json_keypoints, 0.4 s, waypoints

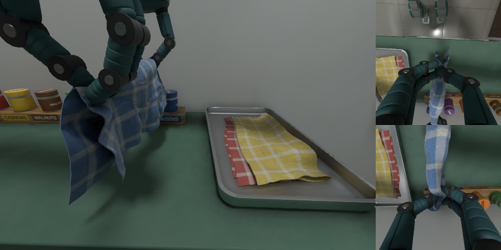R 508 54 159, 0 0 -100, 6 100 0, 0, tips 0 -6 142, 12 7 144, -12 7 144. L 325 68 158, 1 0 -100, 8 100 0, 0, tips 0 6 142, 12 -6 144, -12 -5 144. Base. Head -3 27. Camera 193 -5 185, 89 -5 -45, -5 -100 0
{"right": {"points": [507.6, 54.1, 279.0, 507.0, 44.1, 159.0, 508.2, 64.0, 159.0], "thumb": [0.0, -5.5, 141.9], "index": [11.5, 6.7, 144.4], "middle": [-11.5, 7.4, 144.4]}, "left": {"points": [323.6, 68.6, 278.4, 325.5, 78.3, 158.4, 323.8, 58.4, 158.5], "thumb": [0.0, 5.9, 141.9], "index": [11.5, -6.4, 144.3], "middle": [-11.5, -5.1, 144.1]}, "base": [0.0, 0.0, 0.000], "head": [-0.052, 0.470]}

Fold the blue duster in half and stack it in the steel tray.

{"right": {"points": [507.9, 28.7, 276.3, 507.2, 18.7, 156.3, 508.9, 38.6, 156.3], "thumb": [0.0, 14.5, 129.8], "index": [11.5, -9.6, 135.9], "middle": [-11.5, -8.6, 136.3]}, "left": {"points": [324.6, 43.6, 275.5, 326.7, 53.3, 155.5, 324.6, 33.4, 155.6], "thumb": [0.0, -14.0, 129.9], "index": [11.5, 9.7, 135.9], "middle": [-11.5, 10.2, 135.9]}, "base": [0.0, 0.1, 0.000]}
